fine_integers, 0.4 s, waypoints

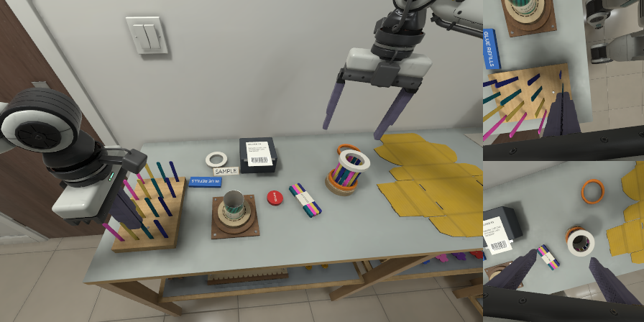R 501 -319 1047, 0 0 -100, -45 -89 0, 108. L 364 204 936, -1 0 -100, -100 2 1, 1. Base. Camera 150 -8 1321, 69 -7 -72, -11 -99 0
50078,-31946,104701,30527,-7300,-40,10756,36430,20445,93612,21935,-22429,-44,96,0,0,0

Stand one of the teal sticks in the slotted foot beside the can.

50073,-31951,104703,30527,-7301,-41,10756,36604,19246,106317,25946,-17669,43,0,-20,2,-1
